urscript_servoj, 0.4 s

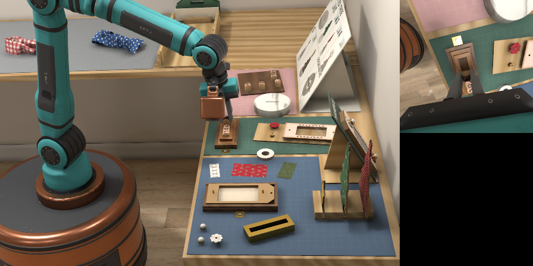R joints 14 4 105 3 62 71, 699 -154 860, 14 0 -99, 99 6 14, 19. Camera 983 -1813 1862, -18 83 -53, 98 17 -8
servoj([0.2501, 0.0784, 1.8408, 0.0452, 1.0819, 1.2410])
rq_move(211)

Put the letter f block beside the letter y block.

servoj([0.2497, 0.0838, 1.8517, 0.0417, 1.0737, 1.2425])
rq_move(255)
